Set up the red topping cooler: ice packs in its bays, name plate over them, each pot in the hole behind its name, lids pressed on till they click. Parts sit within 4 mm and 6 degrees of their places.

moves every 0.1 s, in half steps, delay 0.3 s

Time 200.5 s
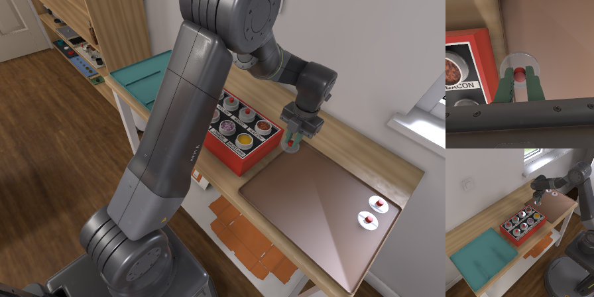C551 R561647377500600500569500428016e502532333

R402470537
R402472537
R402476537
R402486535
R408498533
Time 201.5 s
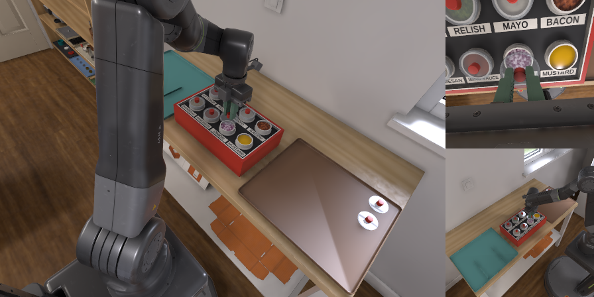C551 R516641395500600500569500428016e478525333

R500498498
hold
R500502498
R500506498
R500510498
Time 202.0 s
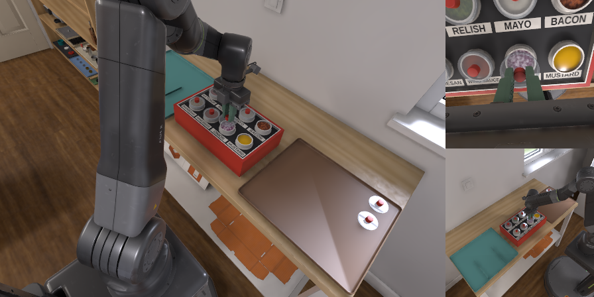C551 R516642395500600500569500428016e479525333

R500510498
R500508496
R500508496
R500510498
R498510498
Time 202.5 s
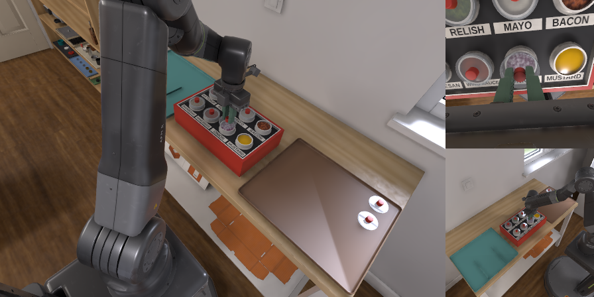C551 R516645395500600500569500428016e479526335

R498512498
R500512498
hold
R500504498
hold
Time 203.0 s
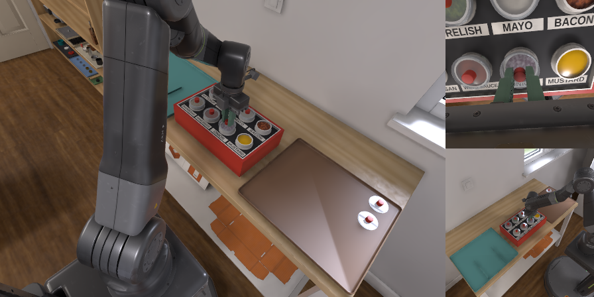C551 R516648395500600500569500428016e480527337

hold
R500492498
R500482498
R500478498
R500482498
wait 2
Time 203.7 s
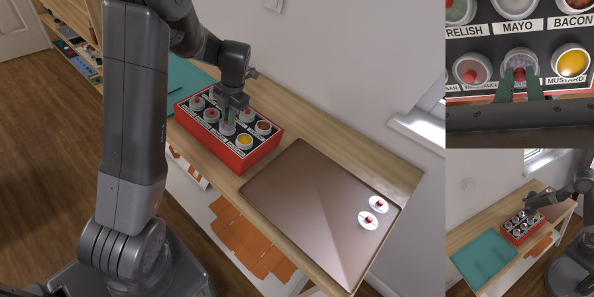C551 R516646395500600500569500428016e479526335

hold
hold
R500498496
R500498494
hold
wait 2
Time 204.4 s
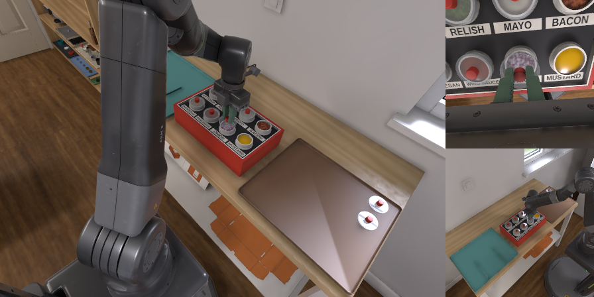C551 R516644395500600500569500428016e479526334

R500510498
R502520498
R502520498
R500514498
R498508498
hold
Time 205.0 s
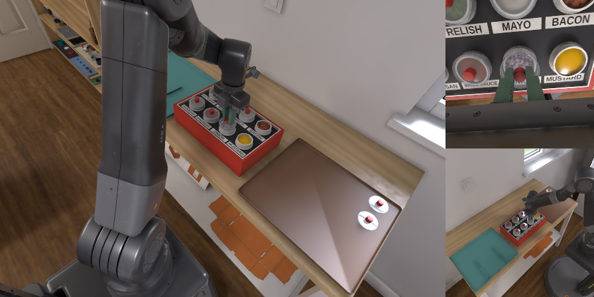C551 R516647395500600500569500428016e480527336

hold
hold
R500504498
R500510498
R500514498
R500520498
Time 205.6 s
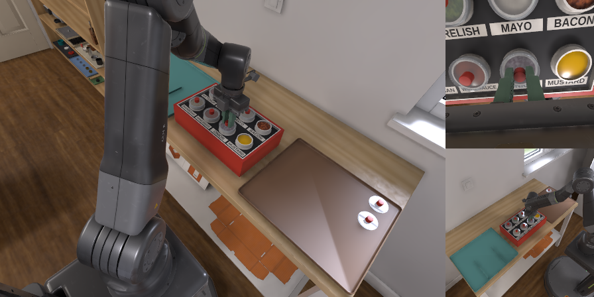C551 R516649395500600500569500428016e480528337

hold
hold
R498510498
R500502498500500500514
R500500498
hold
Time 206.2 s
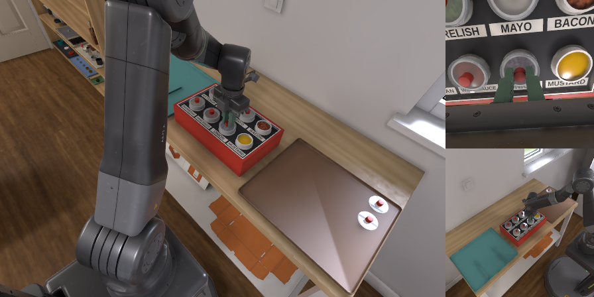C551 R516649395500600500569500428016e480528337

hold
hold
hold
R498494496
R498478496
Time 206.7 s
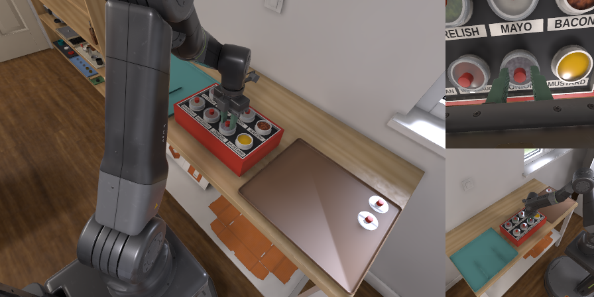C551 R516649395500600500569500428030e480528337

R504458494
R526444482
R552442463
R573464447
R587490439
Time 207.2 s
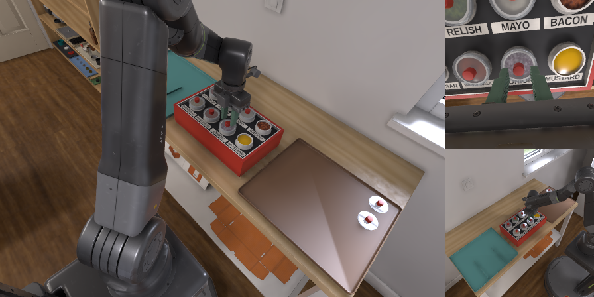C551 R518642393500600500569500428030e479525332

R591508437
R591514437
R591518437
R591518435
R591516435
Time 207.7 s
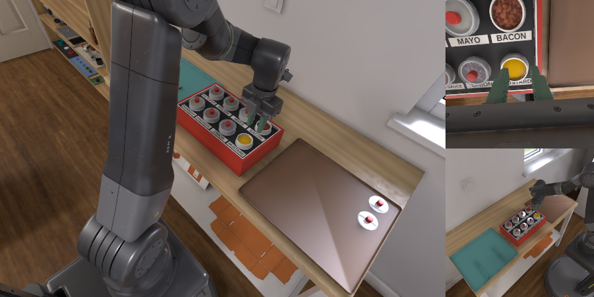C551 R541639378499600500569501428030e488524326

R591516437
R591516437
R589518437
R589516437
R591516437
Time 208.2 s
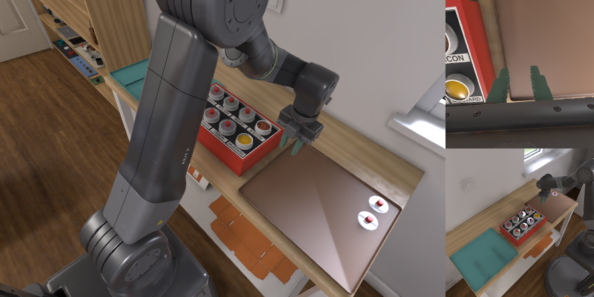C551 R566644361499600500569501428030e503528324

R591516437
R589518437
R589516437
R589516437
R589518437
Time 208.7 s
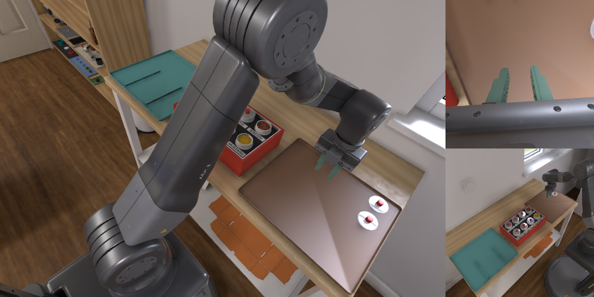C551 R591648345499600500569501428030e519536321

R589520439
R587524439
R581530443
R554536461
R524536482
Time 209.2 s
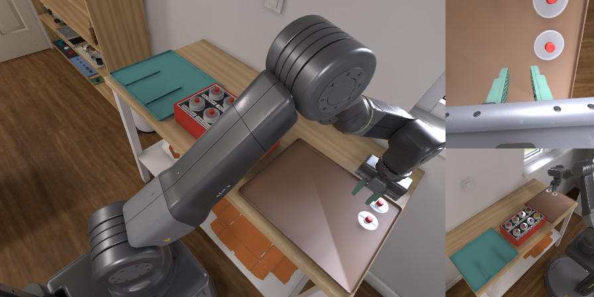C551 R615654328499600500569501428030e537548315

R506522496
hold
hold
R496498500
hold
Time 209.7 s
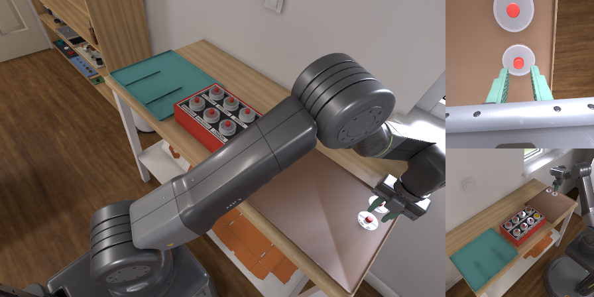C551 R623661323500600500569500428030e544555314

hold
R496498502
R496496504
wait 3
R496510500
R496522500
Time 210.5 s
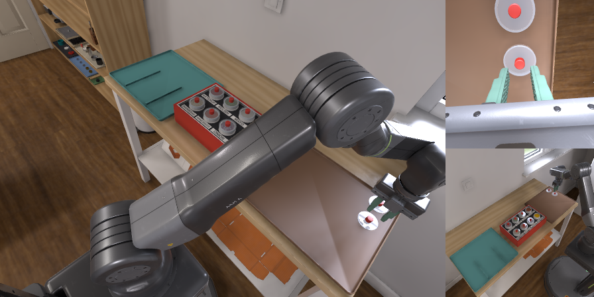C551 R623661323500600500569500428030e544555314

R496534500
R498538500
R498534500
R498522500
R496510500
hold
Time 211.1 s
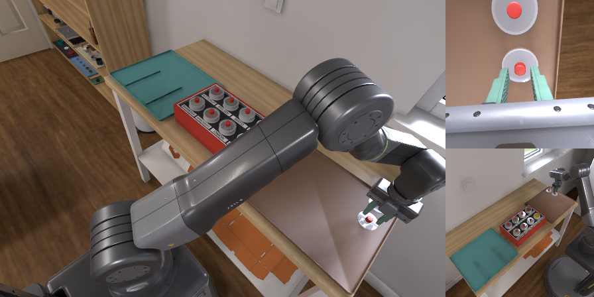C551 R623669323500600500569500428030e547559315

hold
R498496500500500500478
hold
R498498500
hold
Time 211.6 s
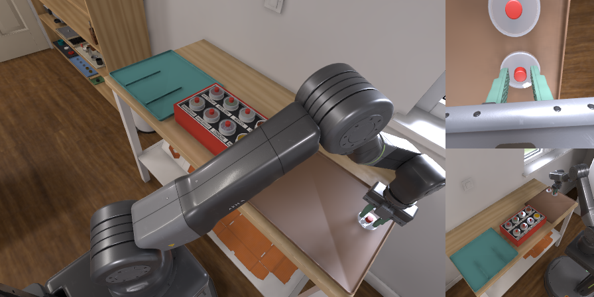C551 R623671323500600500569500428030e547559315

hold
hold
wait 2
R492482504
R484464514
R460454536
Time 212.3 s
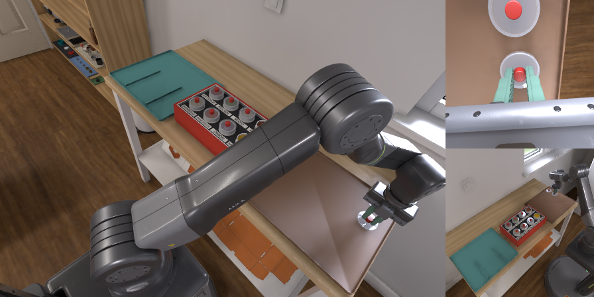C551 R623671323500600500569500428016e547560315

R439456559
R427460571
R423464573
R423468573
R423468573
